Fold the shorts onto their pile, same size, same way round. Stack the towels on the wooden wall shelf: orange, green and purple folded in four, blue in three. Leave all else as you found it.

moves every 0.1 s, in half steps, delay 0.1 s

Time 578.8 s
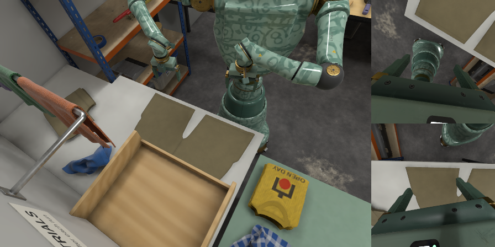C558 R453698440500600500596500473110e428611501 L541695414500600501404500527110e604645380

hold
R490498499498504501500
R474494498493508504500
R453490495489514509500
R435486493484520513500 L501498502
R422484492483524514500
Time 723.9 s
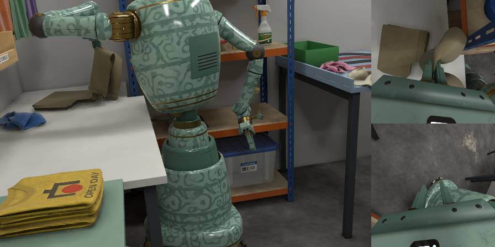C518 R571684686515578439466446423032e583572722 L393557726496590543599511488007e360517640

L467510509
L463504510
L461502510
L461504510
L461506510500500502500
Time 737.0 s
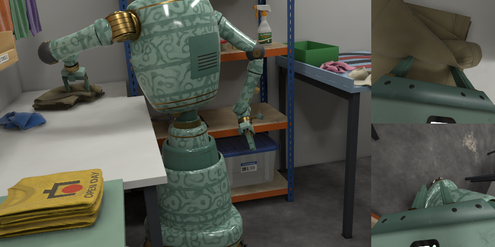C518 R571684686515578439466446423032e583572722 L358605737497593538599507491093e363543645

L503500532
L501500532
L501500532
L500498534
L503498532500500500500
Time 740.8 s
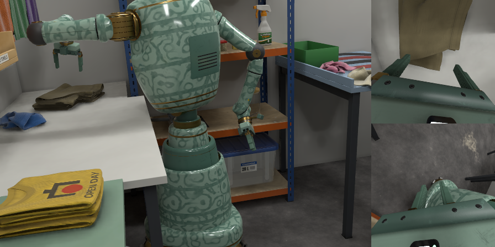C518 R571684686515578439466446423032e583572722 L357573714486597520597517483109e360523633

L499500456
L498500476496500500500
hold
hold
hold
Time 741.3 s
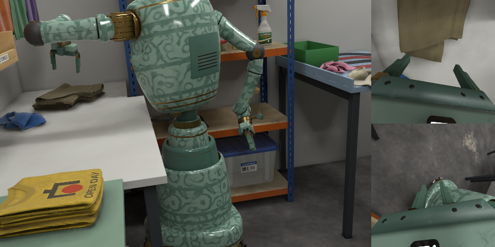C518 R571684686515578439466446423032e583572722 L356573706486598517597517482109e361522625

L495500514506500503495e499496506
L487502531510500505483
L477506550516502506500
L469510563521502506489
L467512567523502508500
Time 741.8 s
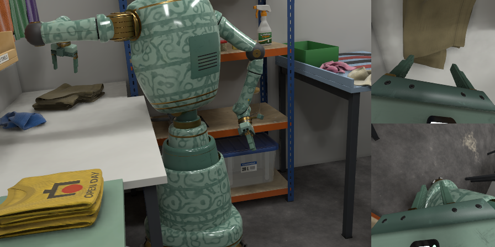C518 R571684686515578439466446423032e583572722 L353574714483595525596521482082e360523627

L467512569523502510488
L469514569525502511500
L469516569525502509488
L469516567525504509500
L467518567525502511488
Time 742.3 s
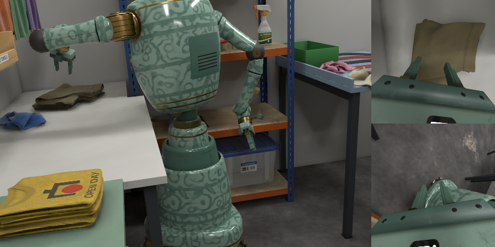C518 R571684686515578439466446423032e583572722 L345578732477587544594532486057e360530635

L467520567525502511500
L469520565525502509488
L469520563517502506500
L472522561510500503487
L471524563504500502500
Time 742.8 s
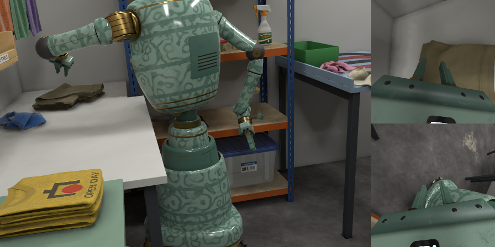C518 R571684686515578439466446423032e583572722 L336583749473576559591540491021e362538643

L472528561502500502488
L474532558
L475538552502500500493
L480550540
L485560527
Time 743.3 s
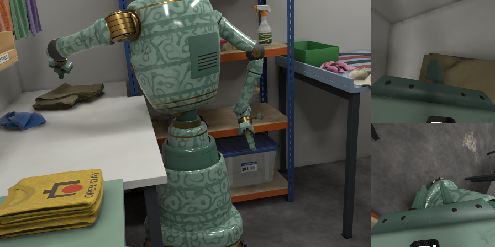C518 R571684686515578439466446423032e583572722 L329591764473575560591540491000e367543661

L491554513
L495540506
L498520500
L500508500
hold
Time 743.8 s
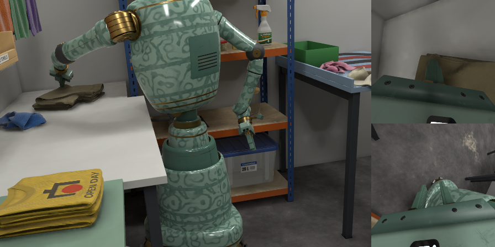C518 R571684686515578439466446423032e583572722 L328602767472575561591541491000e371548668

L500500500
hold
L500502498
L500502500
L500504500
L498506502
L498508500498500500500
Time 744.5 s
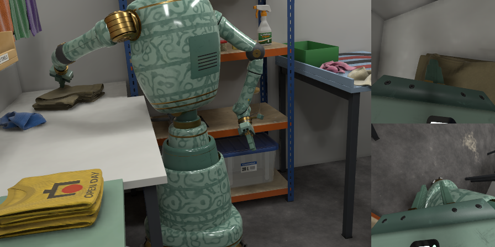C518 R571684686515578439466446423032e583572722 L328603767472575561591541491000e372548669

L498508500
L498506500
L498508500
L500508502
L500508502
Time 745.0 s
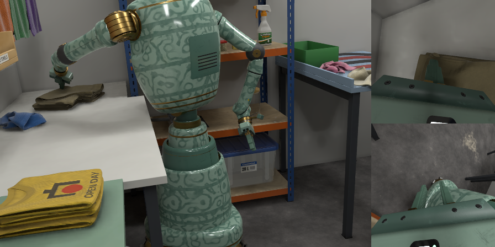C518 R571684686515578439466446423032e583572722 L327605767472575560591541491000e373549670

L498508500
L498508500
L498510500
L498514500
L500500500
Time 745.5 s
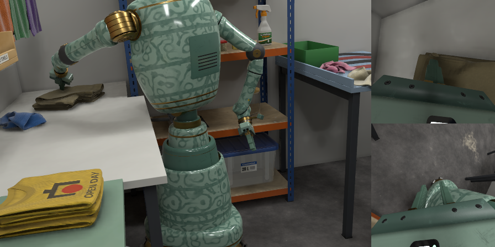C518 R572684686515578439466446423032e583572722 L327606767472575560591541491000e374550671

hold
hold
hold
L500502498
hold
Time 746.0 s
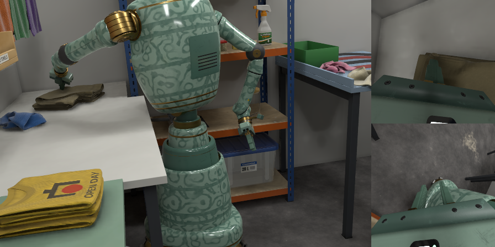C518 R571684686515578439466446423032e583572722 L327606767472575560591541491000e374550671

L500500498500500500510
L502488496500500500507
L505474494498500500504
L505450488
L512432481496500500523
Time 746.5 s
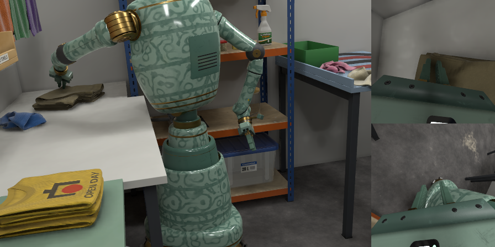C518 R571684686515578439466446423032e583572722 L327600766472575560591541491014e371547668

L522432466488498495500
L529442453481498492517
L536454443477500490500
L539464436477500490515
L541472432479500492500e480466458
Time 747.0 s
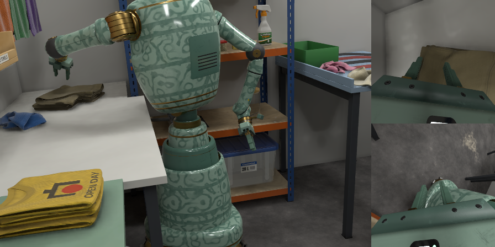C518 R571684686515578439466446423032e583572722 L334587756476584549593534487067e366540660

L543480430481500492513
L545484430481498492500
L545490430483498492506
L538494442486500495500
L527498455488500495500
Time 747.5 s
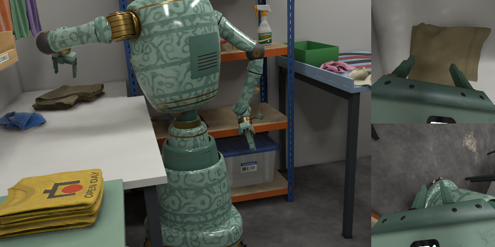C518 R571684686515578439466446423032e583572722 L345583738480592535595527483088e361534648

L515500475
L507500491
L502500498
hold
L502500500500502500497
L510498497500504504500
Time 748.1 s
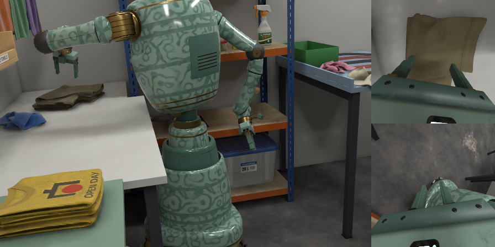C518 R571684686515578439466446423032e583572722 L348583733482593531595524482088e361532644

L523494494501508510495
L537488492502512518500
L547486489502516524495
L554484487501518526500
L556484488501520528496
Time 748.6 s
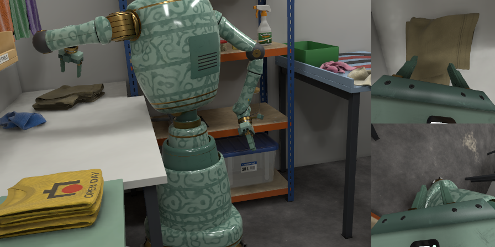C518 R571684686515578439466446423032e583572722 L355581732474590534590536474076e360532641

L556484488499520528500
L555484490499518526495
L555484490501518526500
L555484490501518526496
L558482488501520526500
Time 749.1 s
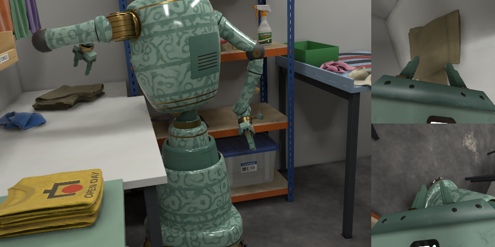C518 R571684686515578439466446423032e583572722 L369577729459581541573556461067e360531641

L555482490499518526497
L547486491500516522500
L535490494500512516500
L519496496
L506498499500502502500
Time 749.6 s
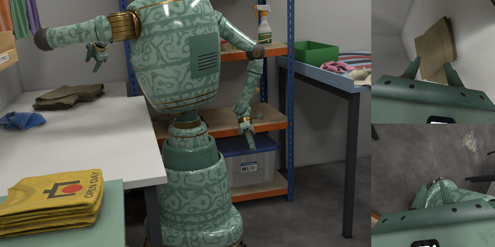C518 R571684686515578439466446423032e583572722 L382573726449571548553570452060e361530646

hold
hold
B499501502
B496503508
B492507519
B487511530
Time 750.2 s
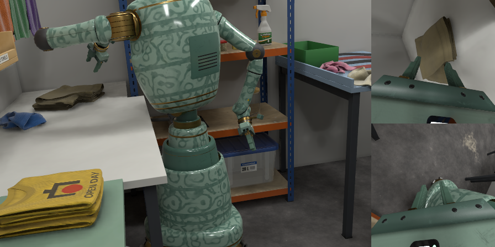C518 R571684686515578439467446423032e582572722 L382573724449571548552570452060e361530644

B482515540
B478519550
B474522558
B471524566
B467526572
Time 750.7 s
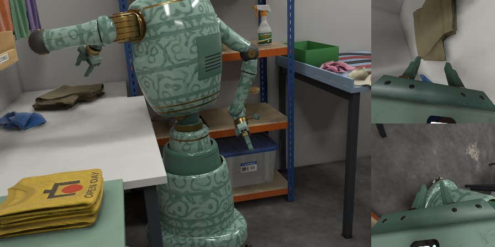C518 R569684685526578443481446418032e572572722 L376573689441571538560570462060e371530601

B465528577
B463529580
B463530583
B462530583
B463529582
